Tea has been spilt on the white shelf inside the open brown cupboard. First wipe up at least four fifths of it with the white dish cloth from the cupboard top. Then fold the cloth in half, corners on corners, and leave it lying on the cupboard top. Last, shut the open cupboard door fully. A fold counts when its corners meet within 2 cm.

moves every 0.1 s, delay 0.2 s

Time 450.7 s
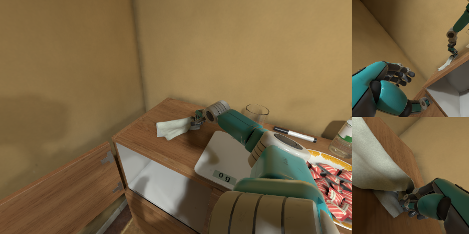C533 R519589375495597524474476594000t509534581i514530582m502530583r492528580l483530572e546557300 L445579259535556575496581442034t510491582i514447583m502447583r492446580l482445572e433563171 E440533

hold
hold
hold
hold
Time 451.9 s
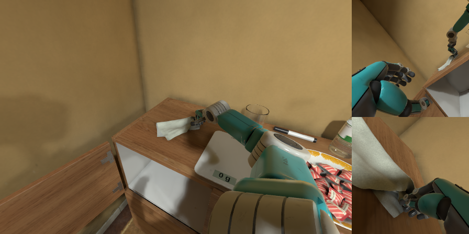C533 R519589375495597524474476594000t509535581i514531582m502529583r492528580l483530572e546557300 L445579259535556575496581442034t510491582i514447583m502447583r492446580l482445572e433563171 E440533

hold
hold
hold
hold
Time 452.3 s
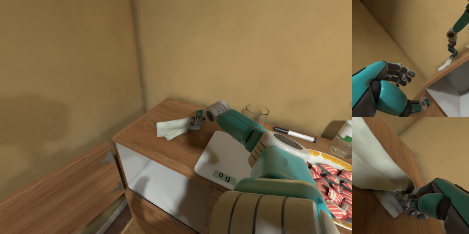C533 R519589375495597524474476594000t509535581i514531582m502529583r492528580l483530572e546557300 L445579259535556575496581442034t510491582i514447583m502447583r492446580l482445572e433563171 E440533

hold
hold
hold
hold
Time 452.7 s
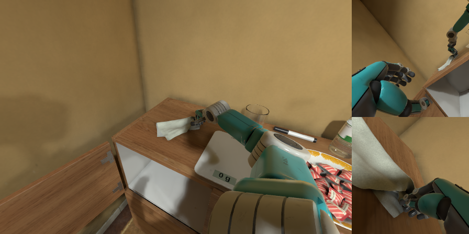C533 R519589375495597524474476594000t509535581i514531582m502529583r492528580l483530572e546557300 L445579259535556575496581442034t510491582i514447583m502447583r492446580l482445572e433563171 E440533

hold
hold
hold
hold
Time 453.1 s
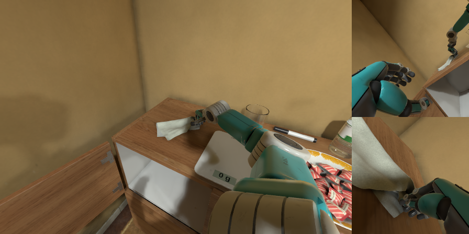C533 R519589375495597524474476594000t509535581i514531582m502529583r492528580l483530572e546557300 L445579259535556575496581442034t510491582i514447583m502447583r492446580l482445572e433563171 E440533

hold
hold
hold
hold
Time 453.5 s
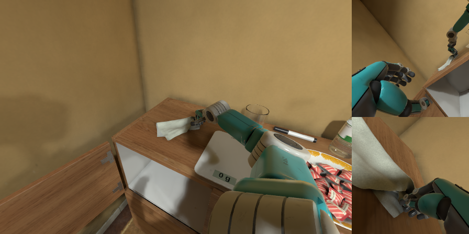C533 R519589375495597524474476594000t509535581i514531582m502529583r492528580l483530572e546557300 L445579259535556575496581442034t510491582i514447583m502447583r492446580l482445572e433563171 E440533

hold
hold
hold
hold
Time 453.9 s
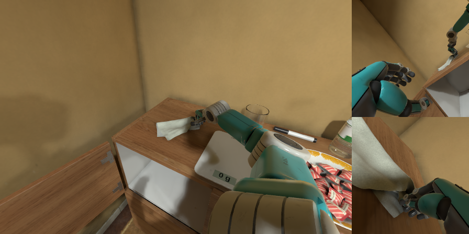C533 R519589375495597524474476594000t509535581i514531582m502529583r492528580l483530572e546557300 L445579259535556575496581442034t510491582i514447583m502447583r492446580l482445572e433563171 E440533

R501496498
R501492498t503512495i498491496m501495498
R500491498t503515493i498489495m502495498
R500492499t503515492m502495497
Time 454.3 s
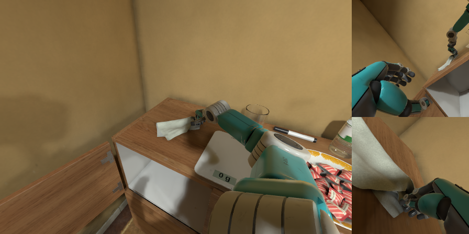C533 R520589375495597524474476594000t509535581i514531582m502529583r492528580l483530572e546557300 L445579259535556575496581442034t510491582i514447583m502447583r492446580l482445572e433563171 E440533

R500492500499499500500t502510496i498493497m501498498r500503501l499502501
R500492501t502502499i499498499m501501499r500504500l499503501
R499493502499498500500t502487501i500509501m500510500r500511500l499511500
R499493503499498500500t501492500i501505501m501506500r500506500l500505500
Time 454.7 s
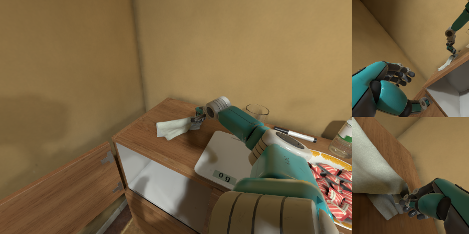C533 R519586375495597523474476594000t508535581i514531582m502529583r492529580l482530572e547555301 L445579259535556575496581442034t510491582i514447583m502447583r492446580l482445572e433563171 E440533

R499492502499499500500t500484501i501511501m500510501r500509500l500510500
R500492502499499499500i501511501m500508501r500507500l500506500
Ri501506500m500508500r500507500
R500498499i501507500l500504500
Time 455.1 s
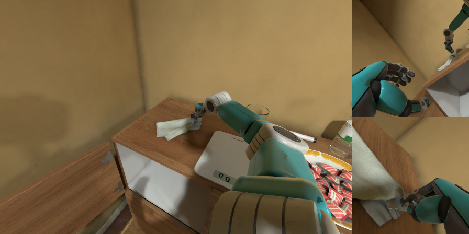C533 R519583377494598521472478593000t508529580i514535583m503536583r492537580l481539572e545553302 L445579259535556575496581442034t510491582i514447583m502447583r492446580l482445572e433563171 E440533

Ri500506500
Rt501499500i500507499
hold
Rt501500500
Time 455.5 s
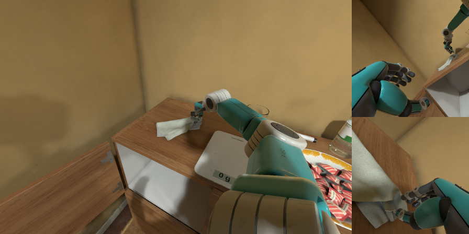C533 R519582377495598521471479593014t509518582i515541585m503543583r492544580l481545572e545552303 L445579259535556575496581442034t510491582i514447583m502447583r492446580l482445572e433563171 E440533

Ri499500499
R501499497
hold
hold
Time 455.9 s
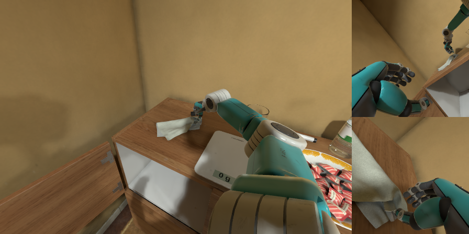C533 R519582377495598521471479593017t510518582i514546583m503544583r492544580l481546573e545552303 L445579259535556575496581442034t510491582i514447583m502447583r492446580l482445572e433563171 E440533

hold
R501502497505501501500t500499500m500501500r500501500l500501500
R501504495510503503500t500498500i500501500m500502500
R501505495513504504500r500501500
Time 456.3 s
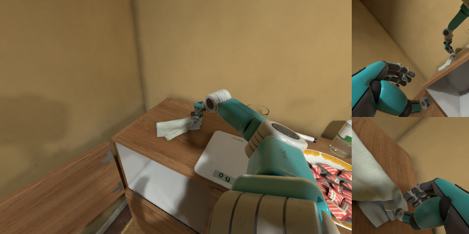C533 R519582377495598521471479593016t510518582i513544583m503544583r492544580l481546573e545552303 L445579259535556575496581442034t510491582i514447583m502447583r492446580l482445572e433563171 E440533

R501505495513503503500r500501500l500501500
R501505495511503503500
R501504496510503502500
R501504498508503502500
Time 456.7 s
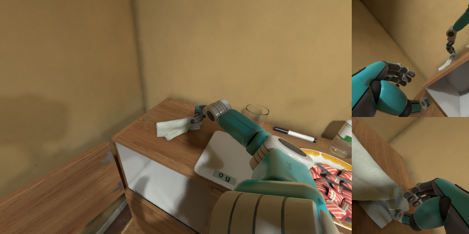C533 R519585376492593537476462590019t510516582i513545583m502545583r492545580l481547572e547559298 L445579259535556575496581442034t510491582i514447583m502447583r492446580l482445572e433563171 E440533

R501505498506502502500
R501505498505502501500
R500504499505501501500
R500502501504501500500
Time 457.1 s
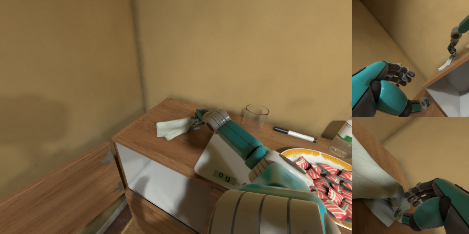C533 R519587376491587548481451585019t510516582i513545583m502545583r492546580l481547572e547566294 L445579259535556575496581442034t510491582i514447583m502447583r492446580l482445572e433563172 E440533

R500501502
R500499503
R500499504
R500498504
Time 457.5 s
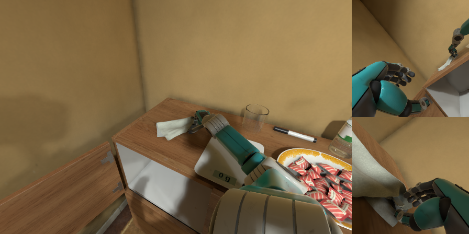C533 R519588377492585552483447583019t510516582i513545583m502545583r492546580l481547572e545569294 L445579259535556575496581442034t510491582i514447583m502447583r492446580l482445572e433563172 E440533

R499498503
R500497502
R500497502
R500497502
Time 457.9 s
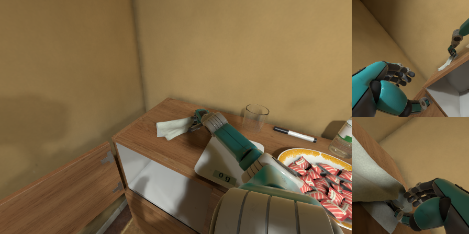C533 R519588379492585552483447583019t510516582i513545583m502545583r492546580l481547572e544567295 L445579259535556575496581442034t510491582i514447583m502447583r492446580l482445572e433563171 E440533

R500497502
R500497502
R500497501
R500497500
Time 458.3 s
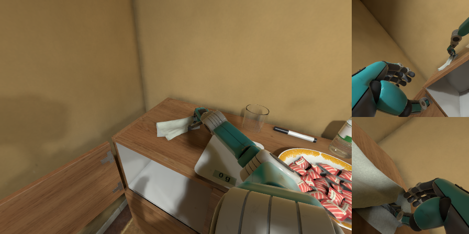C533 R519587380492585552483447583019t510516582i513545583m502545583r492546580l481547572e543566297 L445579259535556575496581442034t510491582i514447583m502447583r492446580l482445572e433563171 E440533

hold
hold
hold
R501500498499500500500t500504499i500496499m500499499r500493500l500493500e502495502
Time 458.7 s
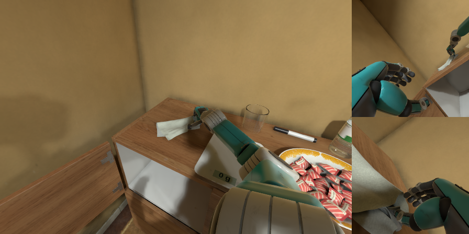C533 R518587381492585552483447583019t510516582i513545583m502545583r492546580l481547572e543566298 L445579259535556575496581442034t510491582i514447583m502447583r492446580l482445572e433563171 E440533

R501500497497500500500t501511497i500492498m500497499e502493503
R500500497496500500500t502517495i500490497m500495499
R500500497496500499500t502514495i500492497
R500500498495500499500t501509496i500495498m500496499r500498500l501498500
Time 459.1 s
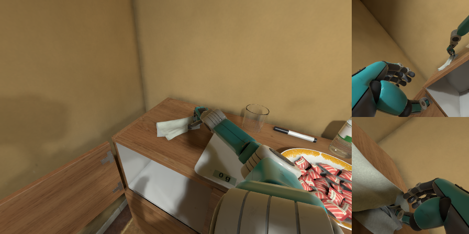C533 R519587381492586551483449584013t510520581i513542582m503544582r492541581l481542573e544564298 L446579259535556575496581442034t510491582i514447583m502447583r492446580l482445572e433563171 E440533

R500500498493500499500t499492504i500504502m500501501r500498500
R500500499491500498500t500497502i500500501m500500501r500498500
R500500500489500498500t499494503i500503501m500501501l500499500
R500500500488500498500t499495502i500502501r500504500l500503500
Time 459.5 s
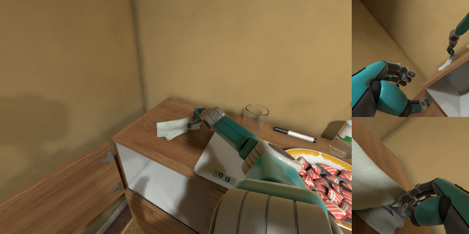C533 R518588380493590544482456588000t511530578i514537581m503540581r492538580l482539573e544562299 L445579259535556575496581442034t510491582i514447583m502447583r492446580l482445572e433563172 E440533

R500500500488500498500
R499500500488500498500
R500500500489500498500t500498500l500502500
R501499499493500499500
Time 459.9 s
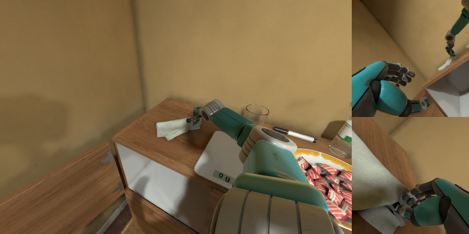C533 R518589381496596528481472594008t510523582i514540583m502541582r492540580l482541573e542555304 L445579259535556575496581442034t510491582i514447583m502447583r492446580l482445572e433563171 E440533

hold
hold
hold
hold
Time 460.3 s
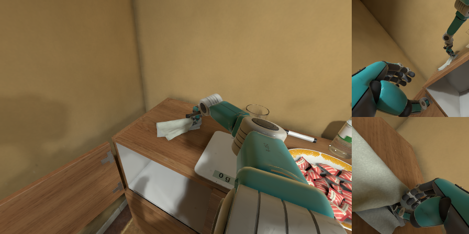C533 R518589381497599517481483597010t510521582i514541583m502541582r492541580l482542573e538552307 L446579259535556575496581442034t510491582i514447583m502447583r492446580l482445572e433563171 E440533

R501498497504500500500
R501497496508500501500e511499495
R500497495509500502500e511502494
R500497495510500502500e510505493
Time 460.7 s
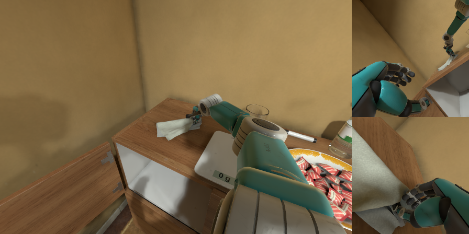C533 R518589381497598519481481596010t510521582i514541583m502541582r492541580l482543573e539552306 L445579259535556575496581442034t510491582i514447583m502447583r492446580l482445572e433563171 E440533

R501496496510500502500e508509493
R501496496509500502500
R501497497509500502500
R501497497509500501500
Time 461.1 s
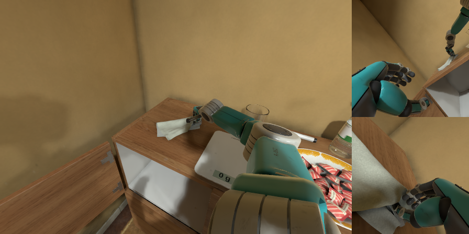C533 R518588380495594533481467593010t510521582i514541583m502541582r492541580l482543573e544554303 L446579259535556575496581442034t510491582i514447583m502447583r492446580l482445572e433563171 E440533

R501497497506500501500
hold
hold
hold
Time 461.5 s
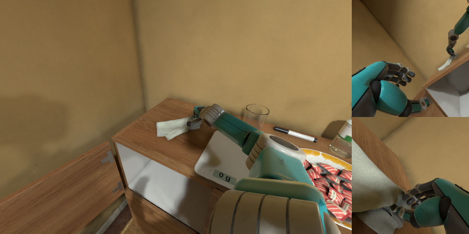C533 R518587380493590543482456588010t510521582i514541583m502541582r492541580l482543573e546558300 L446579259535556575496581442034t510491582i514447583m502447583r492446580l482445572e433563171 E440533

R501499498498500500500i500501500m500501500r500501500l500501500
R501498497496500499500t500499500i500502500
R501498496496500499500m500501500r500501500
R501498496496500499500t500498500i500502500m500502500r500501500l500502499
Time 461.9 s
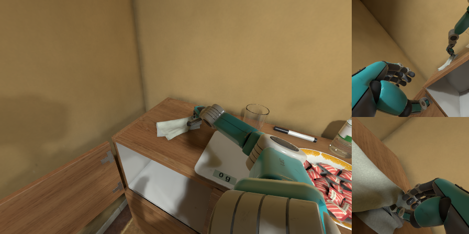C533 R518587380493590542482457589010t510521582i514541583m502541582r492542580l482543573e546558300 L446579259535556575496581442034t510491582i514447583m502447583r492446580l482445572e433563171 E440533

R501498496495500499500r500501500
R501497496495500499500t500498500i500501500r500502500l500502500
R501497496496500499500
R501498496496499500500
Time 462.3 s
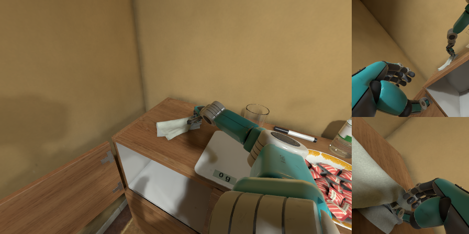C533 R518586379494593536482464591014t510519582i514543583m502543582r492543580l482545572e546556301 L446579259535556575496581442034t510491582i514447583m502447583r492446580l482445572e433563171 E440533

R501499497497500500500
hold
hold
hold
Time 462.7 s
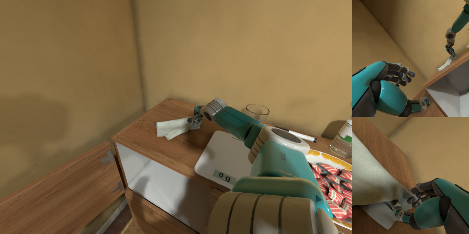C533 R518586378495595530481469593016t510518582i514543583m502543582r492544580l482546572e546554301 L446579259535556575496581442034t510491582i514447583m502447583r492446580l482445572e433563171 E440533

hold
R501498498
R501498499
R501498499
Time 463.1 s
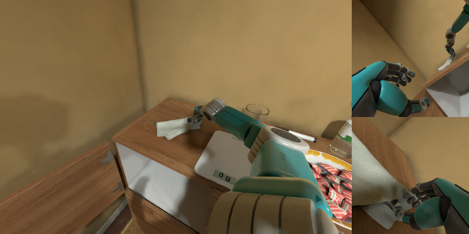C533 R518586378495595530481469593016t510518582i514543583m502543582r492544580l482546572e546554301 L446579259535556575496581442034t510491582i514447583m502447583r492446580l482445572e433563171 E440533

hold
hold
hold
R501500499495496499500
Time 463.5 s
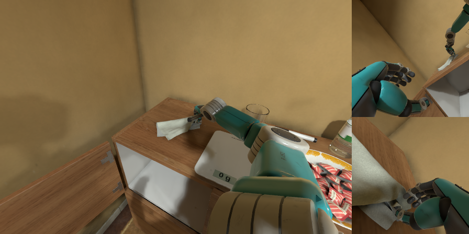C533 R519586378495595530481469593016t510518582i514543583m502543582r492544580l482546572e546554302 L446579259535556575496581442034t510491582i514447583m502447583r492446580l482445572e433563171 E440533

R500500500491492497500
R500500500489491497500
R500500500490492498500
R500500499493494499500
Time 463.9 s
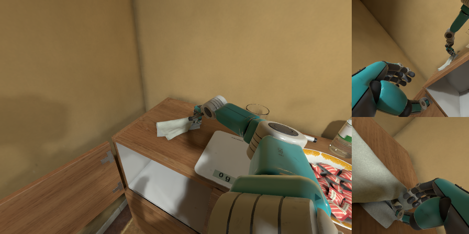C533 R519586378495597524476476594016t510518582i514543583m502543582r492544580l482546572e545551304 L446579259535556575496581442034t510491582i514447583m502447583r492446580l482445572e433563171 E440533

R501500499496497499500
R501501498
R501502498499500499500
R501502497
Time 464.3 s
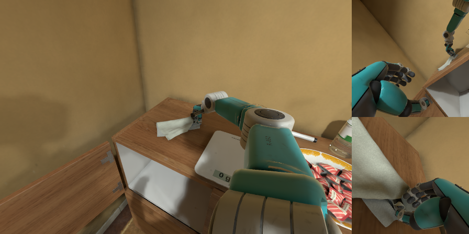C533 R518587379496599512467487593016t510518582i514543583m502543582r492544580l482546572e540546307 L446579259535556575496581442034t510491582i514447583m502447583r492446580l482445572e433563171 E440533

R501501497499500500500
R501501497
R501500497
R501500497
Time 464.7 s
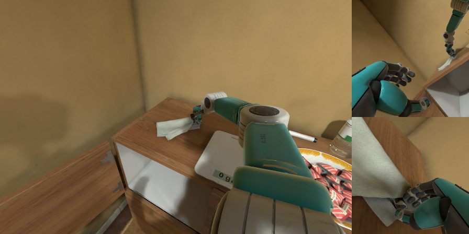C533 R519589379497599511467489594016t510518582i514543583m502543582r492544580l482546572e539545308 L446579259535556575496581442034t510491582i514447583m502447583r492446580l482445572e433563171 E440533

hold
hold
hold
hold
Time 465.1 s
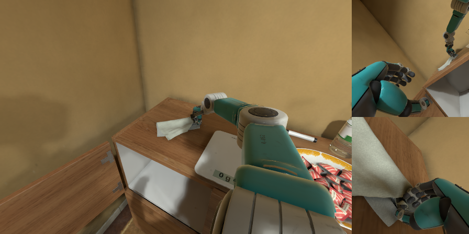C533 R519589379497599510467489594016t510518582i514543583m502543582r492544580l482546572e539546308 L446579259535556575496581442034t510491582i514447583m502447583r492446580l482445572e433563171 E440533

Rt500501500i500499500r500496500l500496500
Rt501507499i500496499m500499500r500493500l500493500
Rt500503500i500497500m500497500r500497500l500497500
R501499497t501505499i500497499m500499500r500496500l500496500
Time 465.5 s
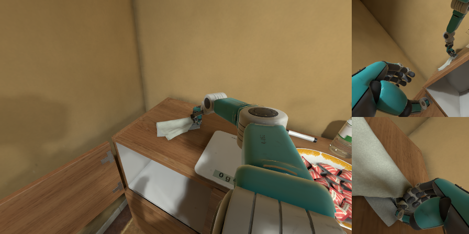C533 R519589379497599510467489594016t510518582i514543583m502543582r492544580l482545572e539546308 L446579259535556575496581442034t510491582i514447583m502447583r492446580l482445572e433563171 E440533

Rt500499500i500500501m500498500r500502500l500502500
Rt500505499i500497499r500497500l500497500
Rt501511496i500494498m500497499
Rt501515495i500492497m500496499r500496500l500496500
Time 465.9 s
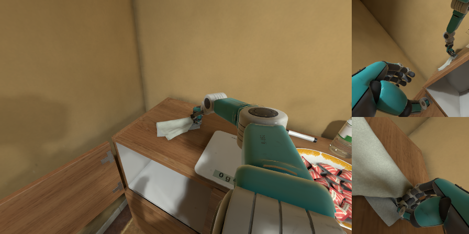C533 R519589379497599510467489594008t510523581i514540582m502542582r492539581l482540572e539546308 L446579259535556575496581442034t510491582i514447583m502447583r492446580l482445572e433563171 E440533

Ri500494498
R501499497t501510496i500494498m500497499r500498500
Ri499493498r500498500l500498500
Rt501510495i499492497m501497499
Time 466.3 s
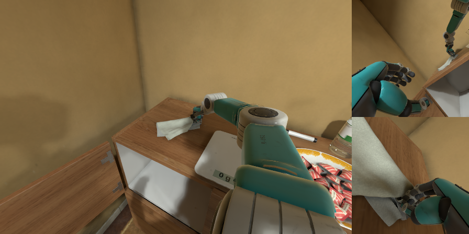C533 R519589379497599510467489594000t511530580i514537582m502538582r491536581l482537573e539546308 L446579259535556575496581442034t510491582i514447583m502447583r492446580l482445572e433563171 E440533

R501499497i499491497r500498500
Rl500499500
hold
R501499497m500498500l500499500
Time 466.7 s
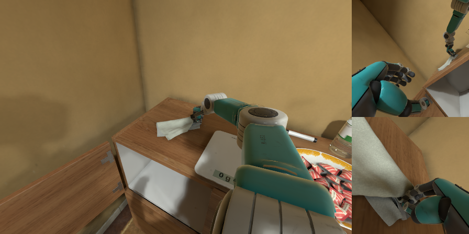C533 R519589379497599510467489594000t510532579i514537582m503536581r491534581l482535573e539546308 L446579259535556575496581442034t510491582i514447583m502447583r492446580l482445572e433563171 E440533

hold
hold
Ri499492497m500498499r500499500
Rl500499500
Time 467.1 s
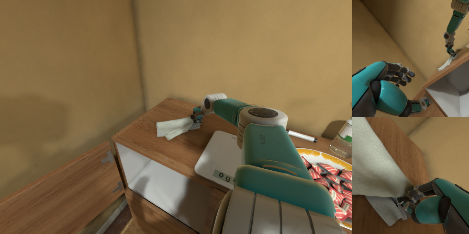C533 R519589379497599510467489594000t509533579i514536582m503536582r491533581l481534573e539546308 L446579259535556575496581442034t510491582i514447583m502447583r492446580l482445572e433563171 E440533

Rt503509497
Rt503509496
Ri500491496m500498499
Rm500497499r500499500
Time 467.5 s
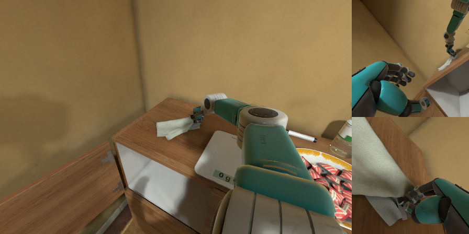C533 R519589379497599510467489594000t509533579i513536582m503536582r491532581l481533573e539546308 L446579259535556575496581442034t510491582i514447583m502447583r492446580l482445572e433563171 E440533

hold
hold
R502498497
R503495496502501500500
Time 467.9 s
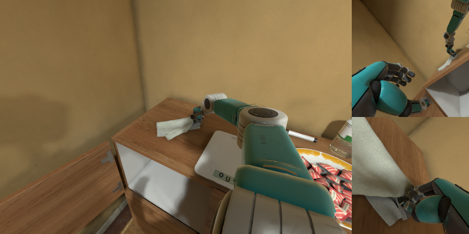C533 R519589379497599510467489594000t509533579i514536582m503536582r491531581l481533573e539546308 L446579259535556575496581442034t510491582i514447583m502447583r492446580l482445572e433563171 E440533

R501494495503500501500
R501493494503499501500
R502493495503500501500
R503493496503501501500
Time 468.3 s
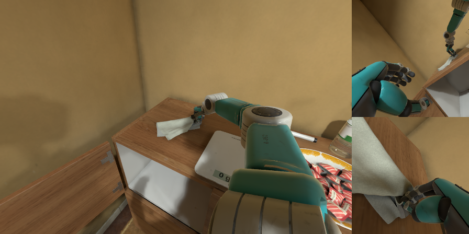C533 R519589378497599512467487593000t509533579i514536582m503536582r491531581l481533573e541545307 L446579259535556575496581442034t510491582i514447583m502447583r492446580l482445572e433563171 E440533

R502494497503500501500
R501496497
hold
hold
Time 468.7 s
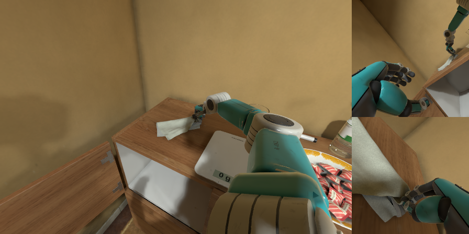C533 R520586378495599516467483593000t509533579i514536582m503536582r491531581l481533573e544548305 L446579259535556575496581442034t510491582i514447583m502447583r492446580l482445572e433563171 E440533

R501498498
R503497496502500501500
R506495495504500502500
R507494495505500502500
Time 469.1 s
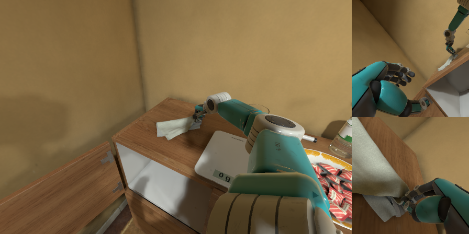C533 R520586378495598517467483593000t509533579i514536582m503536582r491531581l481533573e544549304 L446579259535556575496581442034t510491582i514447583m502447583r492446580l482445572e433563171 E440533

R507494495505500501500
R507495495505500501500
R508496496504500502500
R510497496504500501500
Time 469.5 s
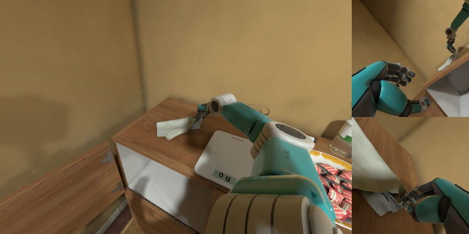C533 R522584376493597523467476591000t509533579i514536582m503536582r491531581l481533573e547552301 L446579259535556575496581442034t510491582i514447583m502447583r492446580l482445572e433563171 E440533

R511498497503501501500
R511500497503501501500
R511501498503500501500
R511501498503500501500
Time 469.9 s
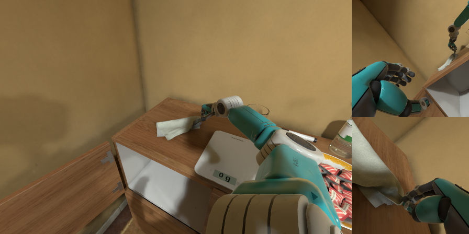C533 R526583375491596528468470590000t509533579i514536582m503536582r491531581l481533573e550555298 L445579259535556575496581442034t510491582i514447583m502447583r492446580l482445572e433563171 E440533

R510501498503500501500
R507500498
hold
hold
